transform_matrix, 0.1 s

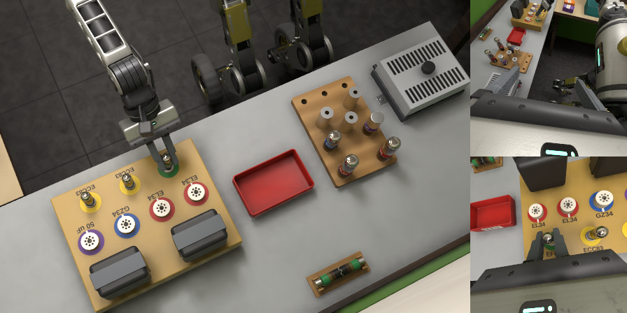R 478 -486 907, 63 6 -77, 10 -99 0, 19. L 258 157 1147, 13 -80 -59, -99 -10 -8, 110. Base. Camera 857 -545 1989, -29 17 -94, 41 91 4
right matrix: 0.768 0.101 0.632 0.478 0.079 -0.995 0.063 -0.486 0.635 0.002 -0.773 0.907; gripper: 0.019
left matrix: -0.008 -0.992 0.128 0.258 -0.596 -0.098 -0.797 0.157 0.803 -0.083 -0.590 1.147; gripper: 0.110
base: 0.000 0.000 0.000

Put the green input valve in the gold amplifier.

right matrix: 0.769 0.100 0.632 0.478 0.079 -0.995 0.062 -0.486 0.635 0.002 -0.773 0.905; gripper: 0.000
